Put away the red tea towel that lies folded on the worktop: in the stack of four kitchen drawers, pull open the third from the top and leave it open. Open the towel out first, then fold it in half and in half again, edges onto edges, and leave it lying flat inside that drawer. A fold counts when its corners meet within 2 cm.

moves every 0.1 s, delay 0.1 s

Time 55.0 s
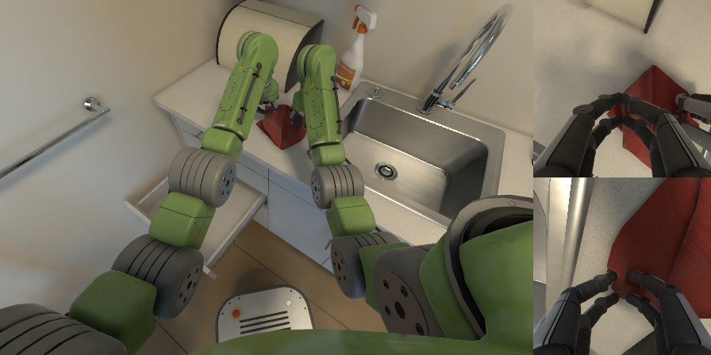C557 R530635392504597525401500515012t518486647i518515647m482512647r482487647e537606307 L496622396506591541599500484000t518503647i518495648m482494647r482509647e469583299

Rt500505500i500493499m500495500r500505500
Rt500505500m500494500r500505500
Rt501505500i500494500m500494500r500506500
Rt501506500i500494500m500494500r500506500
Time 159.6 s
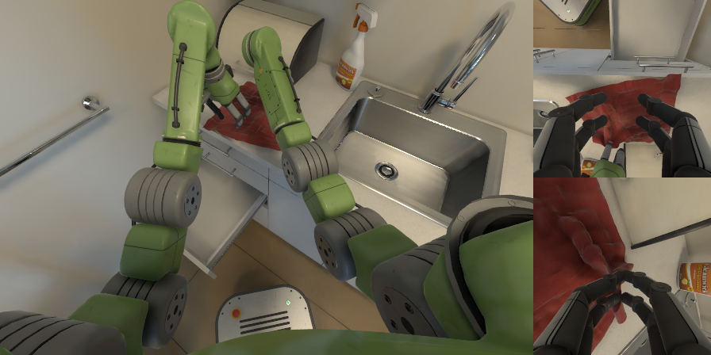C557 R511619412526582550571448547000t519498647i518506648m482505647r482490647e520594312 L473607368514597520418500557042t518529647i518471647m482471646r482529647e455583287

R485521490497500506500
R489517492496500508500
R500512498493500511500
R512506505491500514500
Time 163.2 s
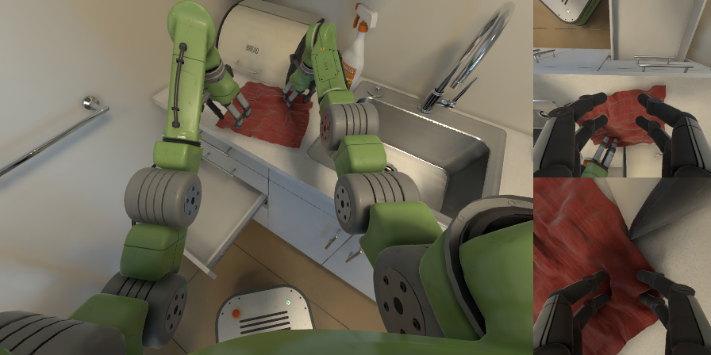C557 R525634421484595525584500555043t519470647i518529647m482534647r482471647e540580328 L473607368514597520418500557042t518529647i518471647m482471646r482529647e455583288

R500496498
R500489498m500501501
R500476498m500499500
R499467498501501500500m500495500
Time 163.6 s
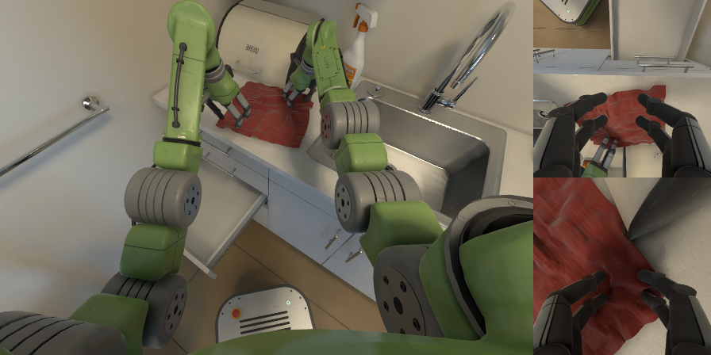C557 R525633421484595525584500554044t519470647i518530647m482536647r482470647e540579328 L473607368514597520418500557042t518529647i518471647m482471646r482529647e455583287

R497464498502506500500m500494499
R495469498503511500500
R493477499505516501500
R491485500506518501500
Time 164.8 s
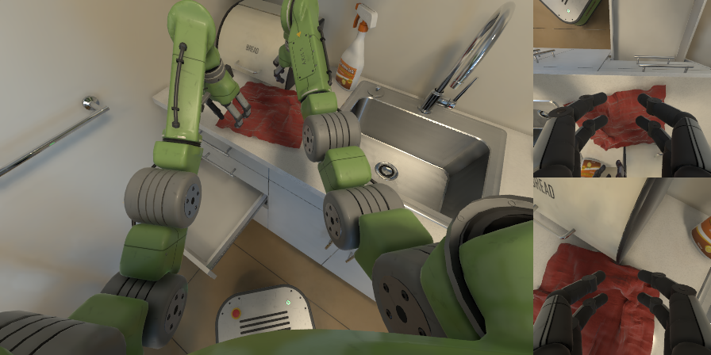C557 R518610424504588548600498496044t519470647i518530647m482530647r482470647e530583323 L473607368514597520418500557042t518529647i518471647m482471646r482529647e455583287

R492491501506516500500
R493491501505515500500
R495494500503511500500
R497495500502506500500
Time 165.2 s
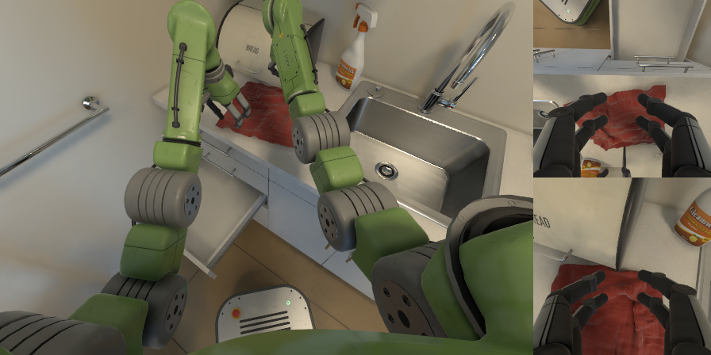C557 R516607425516584552596499472044t519470647i518530647m482530647r482470647e524582322 L473607368514597520418500557042t518529647i518471647m482471646r482529647e455583287

R499498499501503500500
hold
Re500495498
hold
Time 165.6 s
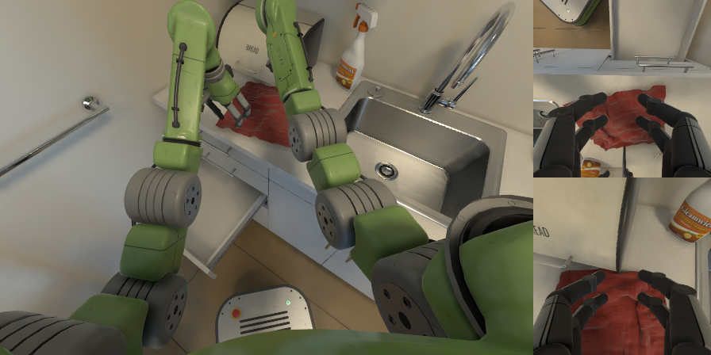C557 R515606425519583553594500466044t519470647i518530647m482530647r482470647e523581322 L473607368514597520418500557042t518529647i518471647m482471646r482529647e455583287

hold
L499501500500498500500t500497500i500503500m500502500r500497500
L497502503500496500500t500496499i500505499m500504499r500495499
L495504507500492500500t500488496i500518495m500517495r500483495
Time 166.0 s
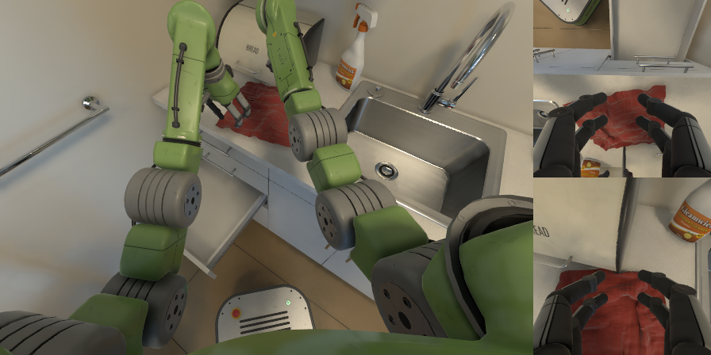C557 R515606425519583553594500466044t519470647i518530647m482530647r482470647e523581322 L473607368514597520417500556041t518528647i518471647m482471646r482528647e455583287

L493507511500488500500t500499500i500501500m500501500r500499500
L492510514499484500500t500492498i500511497m500510497r500489497
L490511517499482500500t500504502i500493502m500494502r500507502
L490512517499481501500m500496502r500505502
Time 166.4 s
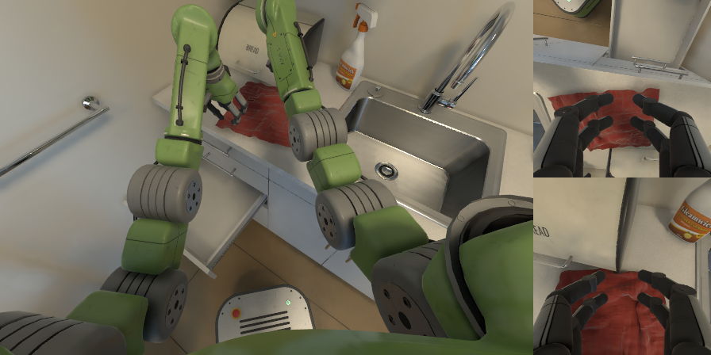C557 R515606425519583553594500466044t519470647i518530647m482530647r482470647e523581322 L470610373511597521410501543026t518522645i518480645m482479645r482520645e455583290

L490512517500481501500
L490511518500480500500
L489511518500480500500
L489511518500481500500t500501500m500499500
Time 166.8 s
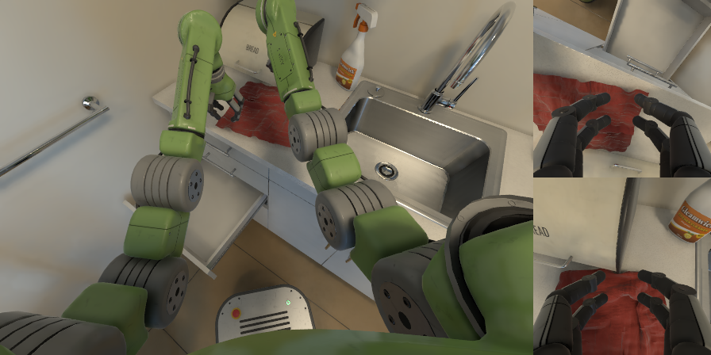C557 R515606425519583553594500466044t519470647i518530647m482530647r482470647e523581322 L466615380504598521401501517033t518524646i518476646m482476646r482524647e455582295

L490511517500481500500
L490511517500481500500
L490511517500481501500
L490510516500482501500
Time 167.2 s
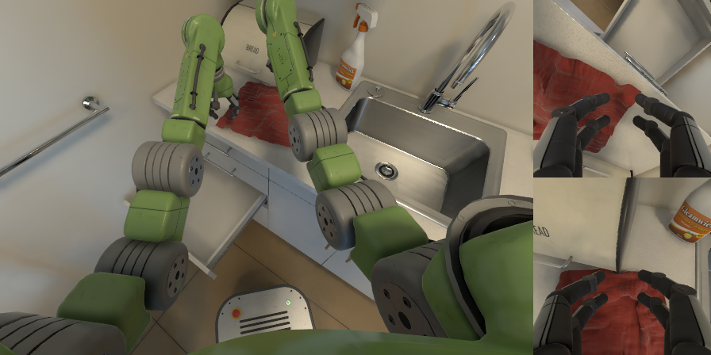C557 R515606425519583553594500466044t519470647i518530647m482530647r482470647e523581322 L462620388498598520401501489034t518525646i518475646m482475647r482524647e455580301

L492508514500485500500
L494506509500490500500
L497503504500494500500
L499501500501497500500
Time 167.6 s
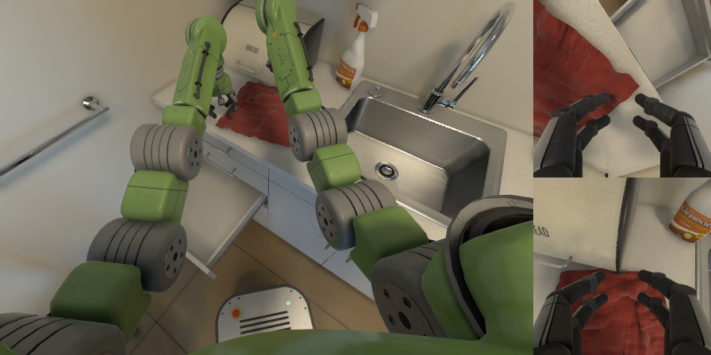C557 R515606425519583553594500466044t519470647i518530647m482530647r482470647e523581322 L458624394494598518405500469034t518525646i518475646m482475647r482524647e455575306

L500499499501499500500
hold
L500499498
hold
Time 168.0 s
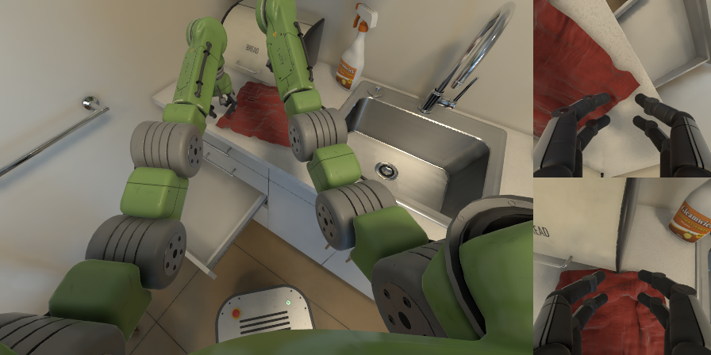C557 R515605425519583553594500466044t519470647i518530647m482530647r482470647e523581322 L458625395493598519406500466034t518525646i518475646m482475647r482524647e455574307

hold
L500502498
L500507498
L499514498
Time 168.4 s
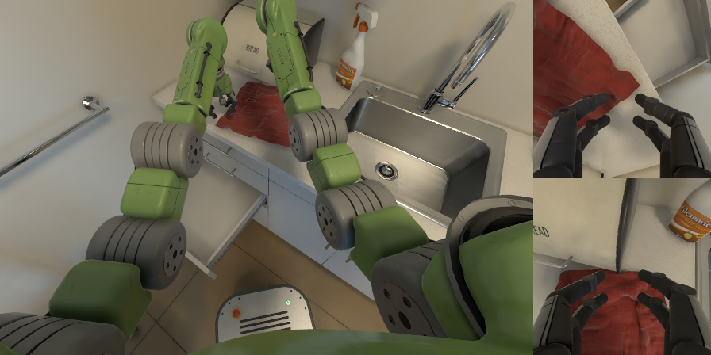C557 R515606425519583553594500466044t519470647i518530647m482530647r482470647e523581322 L458625395493598519406500466034t518525646i518475646m482475647r482524647e455575307

L499518498
L499517498
L500512498
L500509498
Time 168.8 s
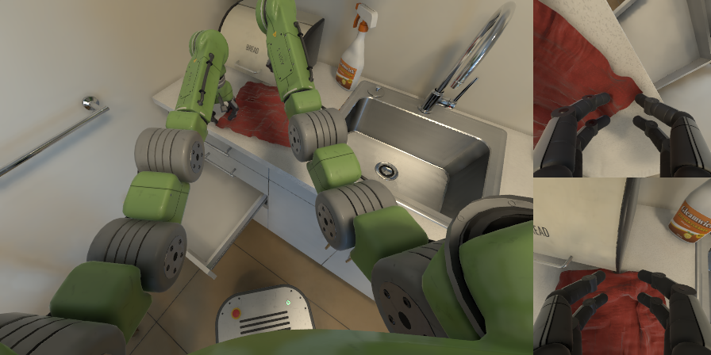C557 R515606425519583553594500466044t519470647i518530647m482530647r482470647e523581322 L458632395493598518406500466034t518525646i518475646m482475647r482524647e455579306

L500508498
hold
hold
hold
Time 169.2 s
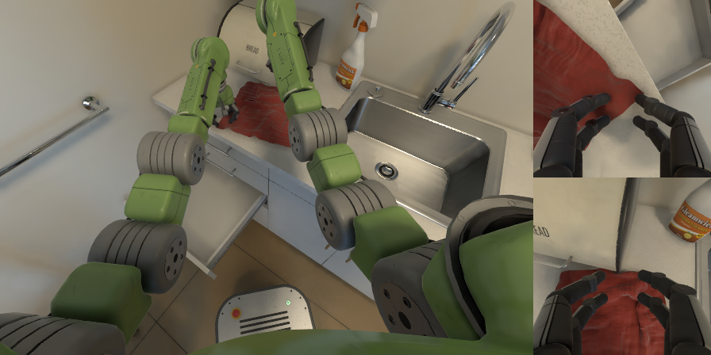C557 R515605425519583553594500466044t519470647i518530647m482530647r482470647e523581322 L458635395493598519406500466034t518525646i518475646m482475647r482524647e455580306

L499502498i500499501
Lt500498500i500501501m500503500r500497500
Lt500496500i500504501m500505500r500495500
Lt500496500r500495500
Lt500496500i500504500m500505500r500495500
Lt500496500i500505500m500505500r500495500
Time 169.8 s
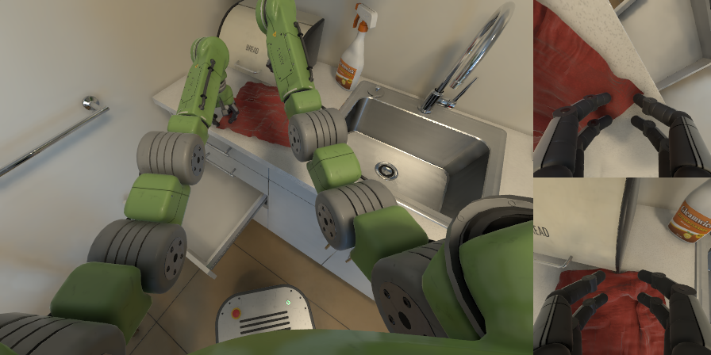C557 R515605425519583553594500466044t519470647i518530647m482530647r482470647e523581322 L458635396493598519406500466030t518523646i518477646m482478647r482521647e455580307

L499503497t500496500m500505500r500495500
Lt500496500i500504500m500505500r500495500
Lt500496500i500504500m500505500r500495500
Lt500496500i500504501m500505500r500495500
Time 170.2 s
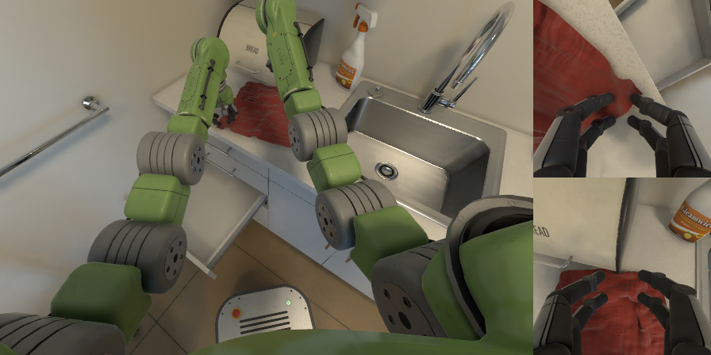C557 R515606425519583553594500466044t519470647i518530647m482530647r482470647e523581322 L458635396493598519406500466020t518518646i518482646m482484647r482515647e455580307

Lt500496500m500505500r500495500
Lt500496500i500504501m500505500r500494500
Lt500496500i500504500m500505500r500494500
Lt500496500i500505500m500505500r500494500
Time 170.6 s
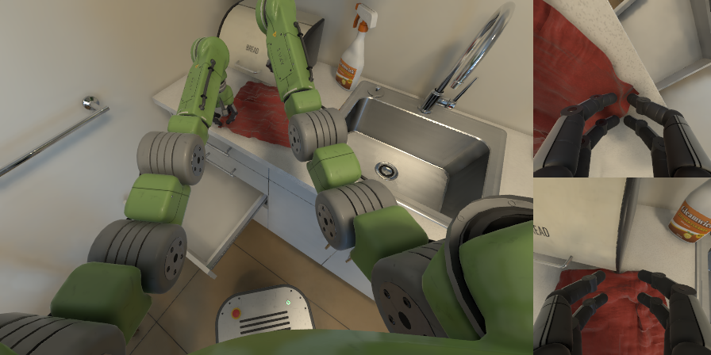C557 R515606425519583553594500466044t519470647i518530647m482530647r482470647e523581322 L458635396493598519406500466012t518513646i518485646m482490647r482509647e455580307

Lt500496500i500504500m500505500r500494500
Lt500496500i500504500m500506499r500494499
Lt500495500i500504500m500507499r500494499
Lt500495500i500504500m500507499
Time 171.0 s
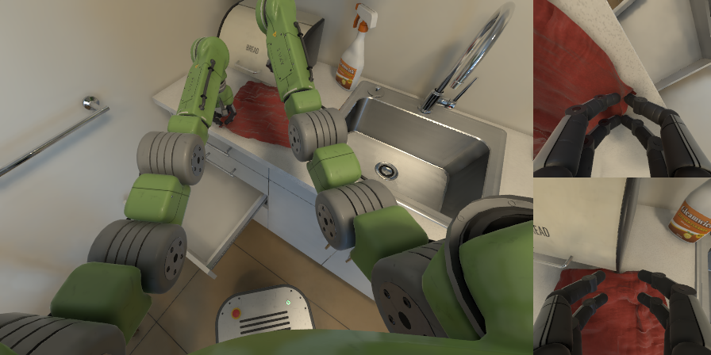C557 R515605425519583553594500466044t519470647i518530647m482530647r482470647e523581322 L458635396493598519406500466003t518509647i518490646m482493648r482505648e455580307

Lt500495500i500504500
Lt500494499i500505500
R500500499 Lt500493499i500506500
Lt500496499i500503499m500507497r500493497
Lt500484491i500521488m500525486r500475486
Lt500471482i500537474m500541471r500460471
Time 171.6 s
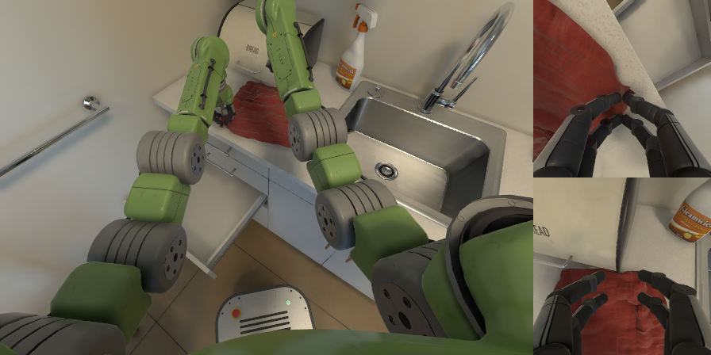C557 R515606426519583553594500466044t519470647i518530647m482530647r482470647e523581323 L458634396493598519406500466000t518507648i518492648m482494649r482506649e455580307

Lt500464475i500546462m500549458r500452458
Li500546463
L500503498t500466476
Li500545464m500547459
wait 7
L498498496
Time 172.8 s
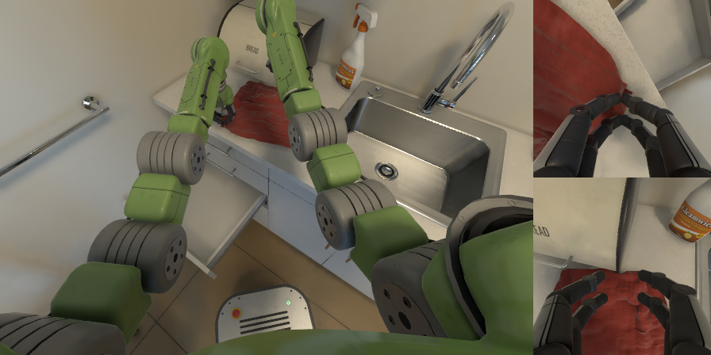C557 R515606425519583553594500466044t519470647i518530647m482530647r482470647e523581322 L458635396493598519406500466000t518505647i518493647m482496648r482505648e455580307

L497494494
R494500500501497500500 L495488491
R486500501502494500500i500501500m500501500r500499500 L494485487t500472481i500539472m500542468r500457467
R478502502503491500500 L493488485t500477487i500532480m500535477r500464476
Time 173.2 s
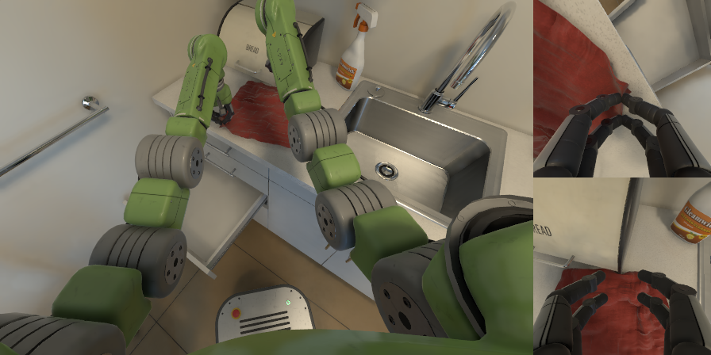C557 R514606425519582553594500467044t519470647i518530647m482530647r482470647e523581322 L457633394493598519406500466000t518504647i518493647m482496648r482505648e454581305

R473502504503488500500t500499500 L493494484t500480488i500529483m500532480r500468479e496509492
R470504505503487500500r500499500e492498500 L493498485t500481489i500528484m500531481r500469481e496512494
R470503506503487500500t500499500i500501500m500501500r500499500 L494498486t500481490i500527485m500530482e497510494
R471503506503487500500 L494497486t500482490i500526486m500529483r500471483e497506493
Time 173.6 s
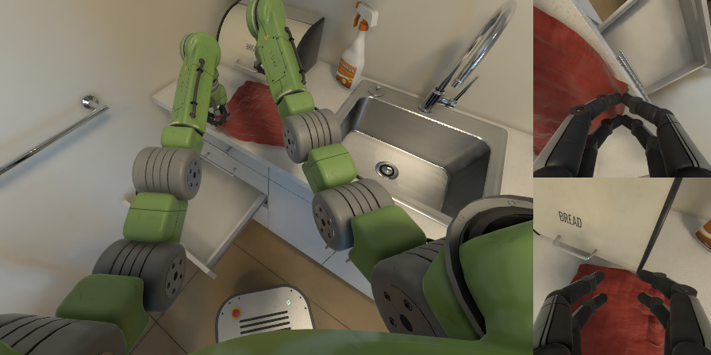C557 R502607428509580559599501484046t519469647i518531647m482531647r482469647e520581322 L454629388493598519406500466000t518505647i518493647m482495648r482505648e453584301

R471504505503487500500t500499500i500502500m500501500r500499500 L495498485t500483491i500525487m500528484r500472484e497505492
R471503505504488500500i500501500r500499500 L494497485e497505493
R471502505504488500500t500499500i500501500m500501500r500498500 L495497485e497504493
R472504505503488500500 L494498486e497504493
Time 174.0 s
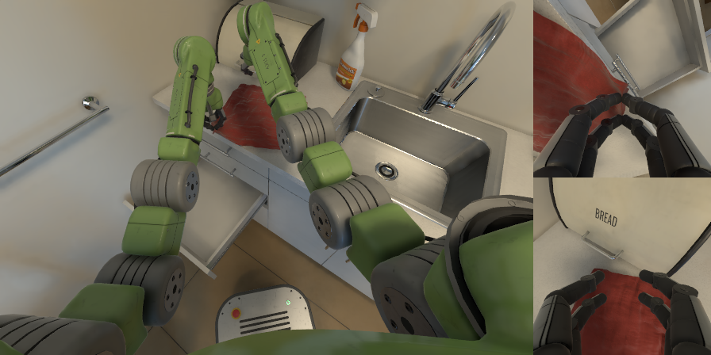C557 R490609431499578563600501501048t519468647i518532647m482532647r482468647e517580322 L452628382493598519406500466000t518505647i518492647m482495648r482505648e452588296

R474502505503488500500r500499500 L495497487e497503494
R480503503503491500500 L496498490e498503495
R488501501502494500500 L498498493e498501499
R495499499 L499499496e499499501
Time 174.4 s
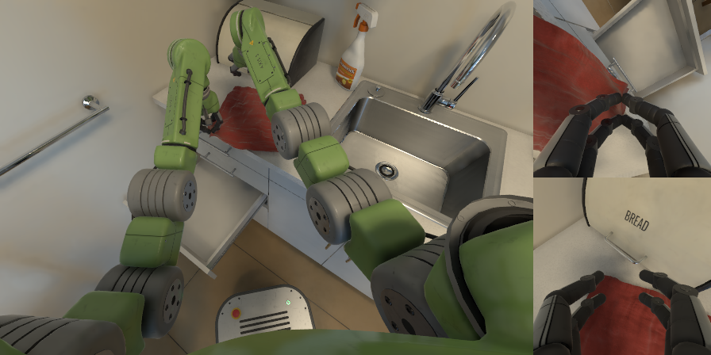C557 R480610434490575565599500516048t519468647i518532647m482532647r482467647e515578322 L450627378493598519406500466000t518505647i518492647m482495648r482505648e451590292

R499499499 Le499499502
hold
hold
hold
hold
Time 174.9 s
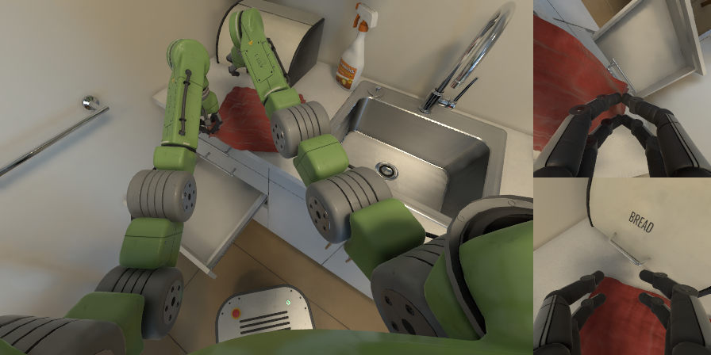C557 R479610434489575565598500517048t519468647i518532647m482532647r482467647e514578323 L450628377493598519406500466000t518505647i518492647m482495648r482505648e451590292

R501499497
R502499497
hold
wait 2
R499503499501499501500
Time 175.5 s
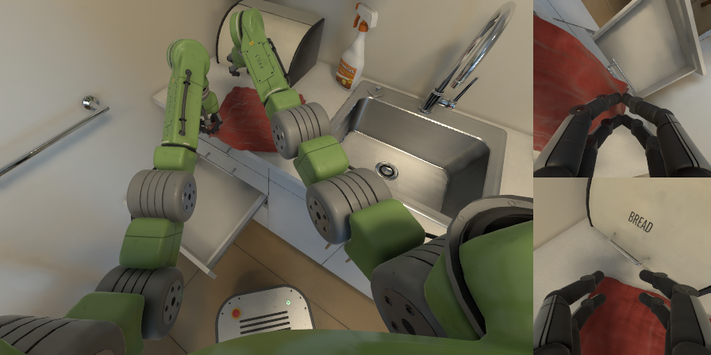C557 R479610434489575565598500517048t519468647i518532647m482532647r482467647e515578322 L450628377493598519406500466000t518505647i518492647m482495648r482505648e451590292

R496508500503499501500
R493516501505498501500
R489522502507497501500
R488528502508496502500
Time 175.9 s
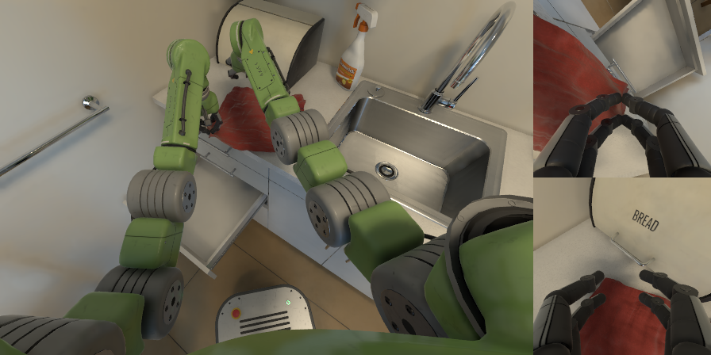C557 R477615435486572568598500519048t519468647i518532647m482532647r482467647e514582322 L450628377493598519406500466000t518505647i518492647m482495648r482505648e451590292

R487528503509496502500
R488527503508496502500
R489524502508497502500
R493519501
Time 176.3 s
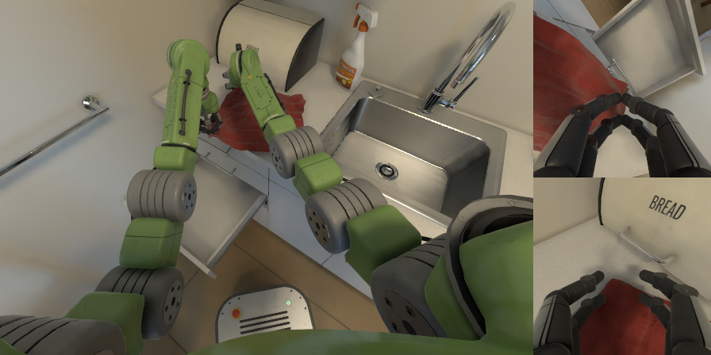C557 R471626437481564575597500525048t519468647i518532647m482532647r482467647e514591319 L450628377493598519406500466000t518505647i518492647m482495648r482505648e451590292

R497515499503499501500
R500509499
R501509498
hold
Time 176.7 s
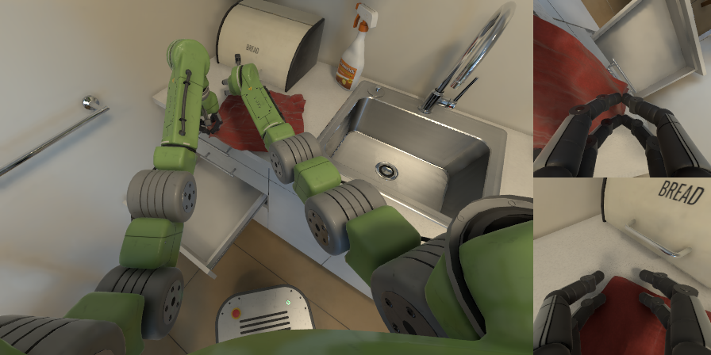C557 R470632438479561577597500526048t519468647i518532647m482532647r482467647e514595318 L450628377493598519406500466000t518505647i518492647m482495648r482505648e451590292

hold
R501502498
hold
Rt500506500i500494500m500495500r500505500
hold
Rt500506500
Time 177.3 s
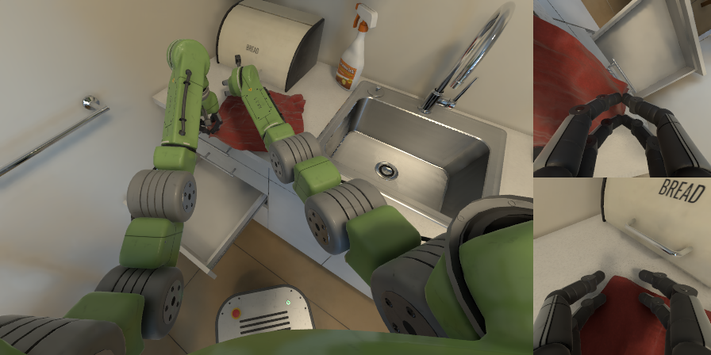C557 R470632438479560577597500526043t519471647i518530647m482531646r482469647e514595319 L450628378493598519406500466000t518505647i518492647m482495648r482505648e451590292

Rt500506500i500494500m500495500r500505500
Rt500506500i500494500m500495500r500505500
Rt500506500i500494500m500495500r500505500
Rt500506500i500494500m500495500r500505500
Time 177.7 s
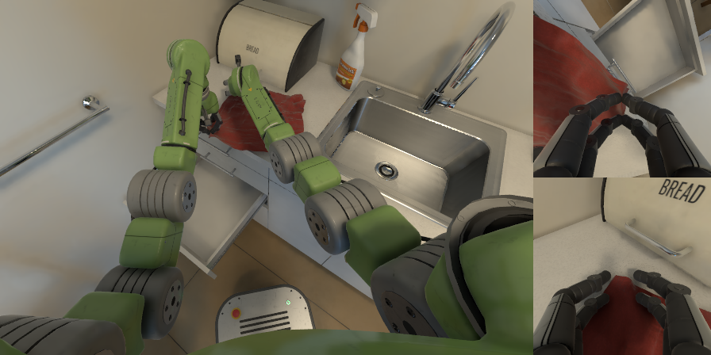C557 R470632438479560577597500526029t519478647i518523647m482527647r482473647e514594319 L450628378493598519406500466000t518505647i518492647m482495648r482505648e451590292

Rt500506500i500494500m500495500r500505500
Rt500506500i500494500m500495500r500505500
Rt500506500i500494500m500495500r500505500
Rt500506500i500494500m500495500r500505500
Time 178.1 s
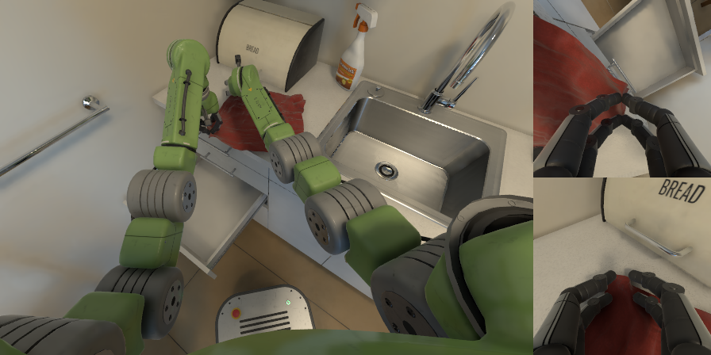C557 R470632438479560577597500526016t519485647i518517647m482524647r482477647e514594319 L450628378493598519406500466000t518505647i518492647m482495648r482505648e451590292

Rt500506500i500494500m500494500r500505500
Rt500506500i500494500m500494500r500505500
Rt500506500i500494500m500494500r500506500
Rt500506500i500494500m500494500r500506500
